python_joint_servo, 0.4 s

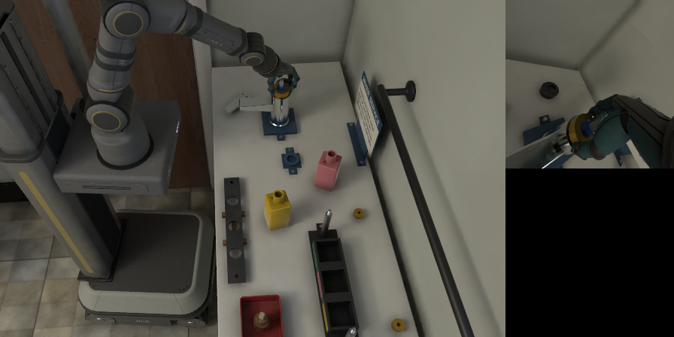R joints -3 13 18 117 18 16 -30, 469 189 140, -1 0 -100, 83 56 -1, 41, tips 13 13 105, 18 67 105, 3 66 106. Torso joints 487. Base. Camera 427 -743 1007, -2 60 -80, 100 4 0
arm.servo_j([-0.050, 0.220, 0.316, 2.039, 0.313, 0.287, -0.529])
arm.gripper.move(0.041)
arm.move_thumb(0.013, 0.013, 0.105)
arm.move_index(0.018, 0.067, 0.105)
arm.move_middle(0.003, 0.066, 0.106)
torso.move(0.487)
base.move(0.000, 0.000, 0.000)

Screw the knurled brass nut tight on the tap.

arm.servo_j([-0.914, 0.227, -0.426, 2.044, -0.565, 0.370, 0.979])
arm.gripper.move(0.026)
arm.move_thumb(0.016, 0.033, 0.101)
arm.move_index(0.017, 0.051, 0.103)
arm.move_middle(0.003, 0.058, 0.104)
